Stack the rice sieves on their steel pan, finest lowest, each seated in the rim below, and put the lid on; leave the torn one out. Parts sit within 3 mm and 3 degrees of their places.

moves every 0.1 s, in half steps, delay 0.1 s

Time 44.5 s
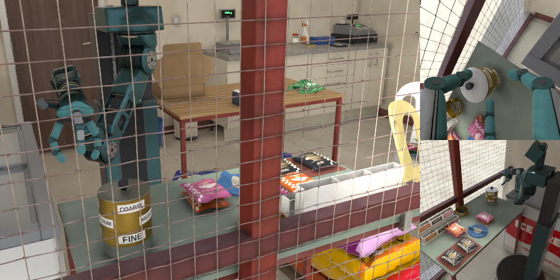C519 R415594505516584449463553576074t500454653i539523652m461523652e411615572

R476496511
R492498504
R500500500
hold
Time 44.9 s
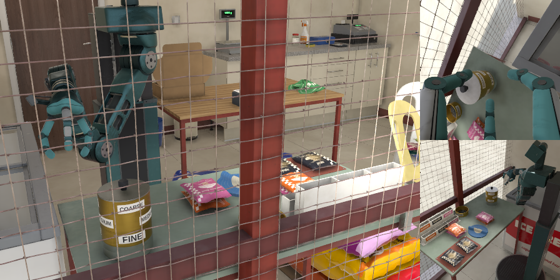C519 R408593508513584447467554577074t500454653i539523652m461523652e408615574

hold
hold
hold
hold
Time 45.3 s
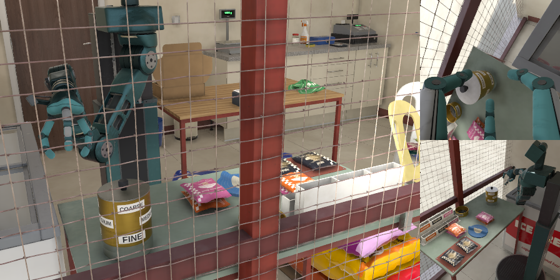C519 R408593508513584447467554577074t500454653i539523652m461523652e408615574

hold
hold
hold
hold
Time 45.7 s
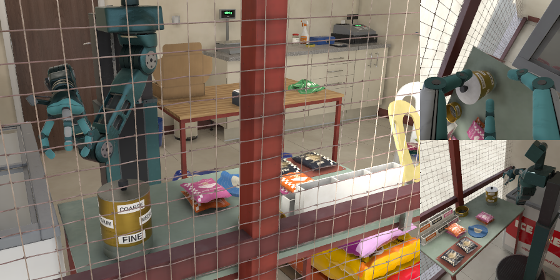C519 R408593508513584447467554577074t500454653i539523652m461523652e408615574

done
